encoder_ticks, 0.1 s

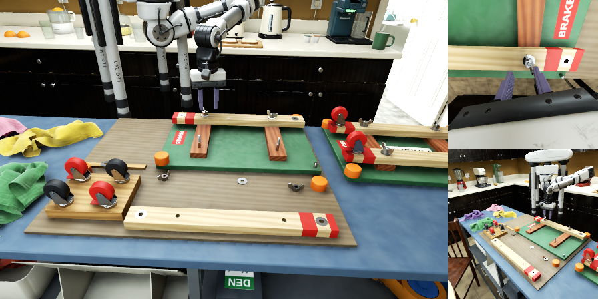R joints -77 107 92 141 80 76 -41, 546 35 897, 0 0 -100, -37 -93 0, 40. Torso joints 618. Base. Camera 1288 -400 1263, -70 47 -54, 55 83 2
1170,3261,3090,3648,2964,2915,1585,40,618,0,0,2048

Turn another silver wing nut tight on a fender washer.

1148,3266,3094,3641,2962,2918,1565,40,618,0,0,2048
